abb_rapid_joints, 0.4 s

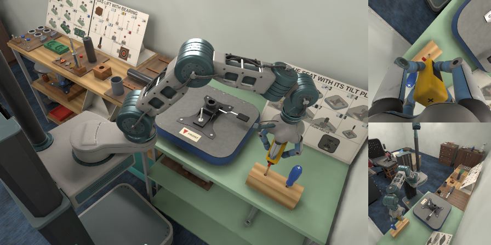R joints 44 11 32 77 -4 70 -59, 455 -481 221, 3 0 -100, 99 15 3, 35, tips 0 -26 156, 27 0 156, 0 27 157, -27 0 156. Torso joints 585. Base. Camera -169 -617 921, 52 46 -72, 68 -73 2
MoveAbsJ [43.7,10.8,32.0,76.7,-4.2,70.0,-58.9], vmax, fine, tool0;
g_MoveTo 34.8;
Set_thumb [0.0,-26.3,155.8];
Set_index [27.1,0.0,156.3];
Set_middle [0.0,27.5,157.3];
Set_ring [-26.8,0.0,156.4];
Set_torso [585.2];
Set_base [0.0,0.0,0.0];

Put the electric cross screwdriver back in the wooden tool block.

MoveAbsJ [43.6,10.9,32.4,77.8,-3.9,68.5,-59.2], vmax, fine, tool0;
g_MoveTo 19.9;
Set_thumb [0.0,2.5,139.5];
Set_index [-14.9,0.0,128.5];
Set_middle [0.0,-16.6,126.6];
Set_ring [15.1,0.0,127.7];
Set_base [-0.1,0.0,0.0];
